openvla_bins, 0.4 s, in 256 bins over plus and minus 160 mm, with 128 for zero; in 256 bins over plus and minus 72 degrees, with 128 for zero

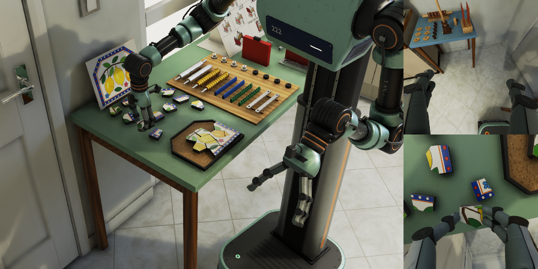R -212 -41 1745, -2 78 63, 65 49 -58, 36, tips 0 -27 146, 12 27 147, -12 27 147. L 170 156 1136, -53 84 6, -62 -44 65, 126, tips 0 75 145, 12 -74 147, -12 -74 147. Base. Camera 1130, 2 -78 -63

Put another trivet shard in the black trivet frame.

207 147 106 128 104 109 43 128 128 128 128 128 128 128 128 128 128 128 128 128 128 128 255 128 128 128 128 128 128 128 128 128 128 128 128
